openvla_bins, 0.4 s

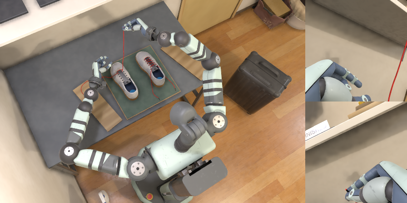R -129 -339 1200, -97 17 15, -11 -93 34, 0, tips 10 35 106, 14 43 105, 5 37 57, -8 35 50. L -224 -207 1327, 70 -54 47, 58 81 8, 9, tips 13 -24 104, 13 -55 105, 6 -37 62, -8 -34 56. Base. Camera 2260, 6 -35 -94

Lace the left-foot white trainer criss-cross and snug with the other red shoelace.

128 128 128 128 128 128 0 128 128 128 128 128 128 128 128 128 128 128 128 150 100 93 136 160 80 30 128 128 128 128 128 128 128 128 128 128 128 128 128 128 128
